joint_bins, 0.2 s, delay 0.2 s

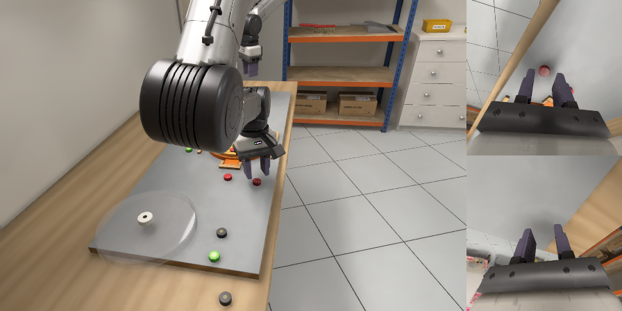R joints -5 69 -51 126 35 -65 19, 208 -341 127, -1 0 -100, 64 -77 0, 35. L joints 7 50 -92 123 8 -77 30, 67 211 58, -5 7 -100, 86 51 0, 34. Torso joints 581. Base. Camera -70 800 495, 26 -80 -54, -96 -27 -6

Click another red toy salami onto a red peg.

128 128 128 128 128 128 128 95 128 129 128 128 128 130 126 91 128 128 128 128
